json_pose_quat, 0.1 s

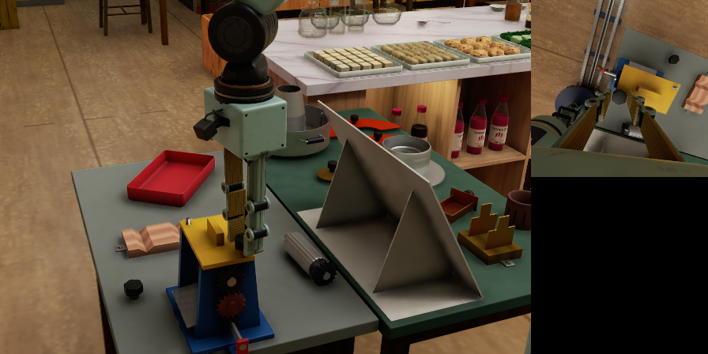R 513 -337 203, 0 0 -100, 20 -98 0, 42. Base. Camera 811 558 756, -31 -85 -43, -94 34 1
{"arm": {"position": [0.513, -0.337, 0.203], "rotation": [0.001, -0.995, -0.101, 0.000], "gripper": 0.042}, "base": [0.000, 0.000, 0.000]}

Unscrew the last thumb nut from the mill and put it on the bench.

{"arm": {"rotation": [0.001, -0.995, -0.099, 0.000]}}
